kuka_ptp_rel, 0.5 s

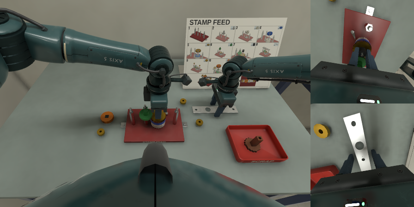R joints 92 41 -120 86 -86 62 -48, 500 -255 12, 0 0 -100, 100 1 0, 53. L joints 95 11 -108 93 -86 73 -8, 424 -10 86, 0 0 -100, -100 -1 0, 21. Torso joints 438. Base. Head 0 50. Camera 106 0 511, 64 0 -76, 0 -100 0

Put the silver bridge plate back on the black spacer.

R: PTP_REL {A1 0.17, A2 0.11, A3 0.03, A4 0.20, A5 0.01, A6 0.14, A7 0.06}
R: GRIP(25.0)
L: GRIP(31.8)
